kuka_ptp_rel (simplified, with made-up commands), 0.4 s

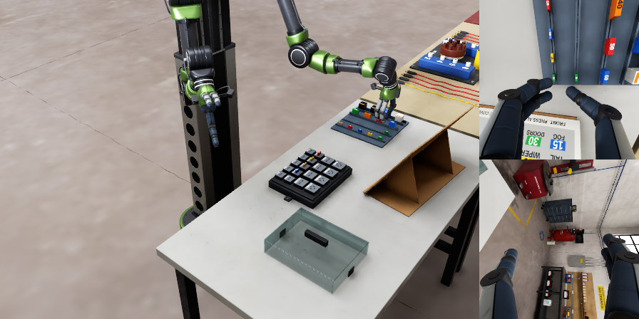R joints 31 -1 141 0 -100 -1, 504 -468 1259, 85 -49 -17, 15 -8 99, 126, tips 0 -75 146, 12 74 147, -12 74 147. L joints 13 16 82 -32 -87 -107, 554 377 930, 0 -11 -99, 4 99 -11, 20, tips 0 19 145, 12 -18 146, -12 -17 146. Torso joints 763. Base. Camera 1425 -1189 1966, -61 54 -58, 68 73 -4

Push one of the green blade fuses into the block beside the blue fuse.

R: PTP_REL {A1 0.09, A2 -0.03, A3 0.03, A4 0.07, A5 0.01, A6 -0.04}
L: PTP_REL {A1 2.04, A2 2.13, A3 -7.96, A4 -0.48, A5 3.58, A6 5.53}
L: GRIP(19.7)
